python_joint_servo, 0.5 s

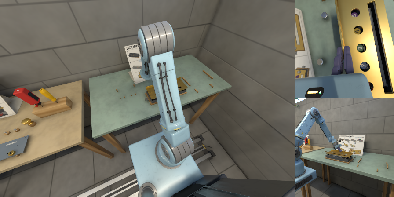R joints -5 31 -13 119 133 -52 148, 491 -174 84, -1 -71 -71, -100 1 0, 4. Torso joints 475. Base. Camera 9 156 615, 57 -23 -79, -38 -93 0
arm.servo_j([-0.094, 0.534, -0.234, 2.082, 2.323, -0.913, 2.590])
arm.gripper.move(0.004)
torso.move(0.475)
base.move(0.000, 0.000, 0.000)

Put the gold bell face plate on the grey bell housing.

arm.servo_j([-0.095, 0.546, -0.234, 2.078, 2.319, -0.915, 2.584])
arm.gripper.move(0.000)
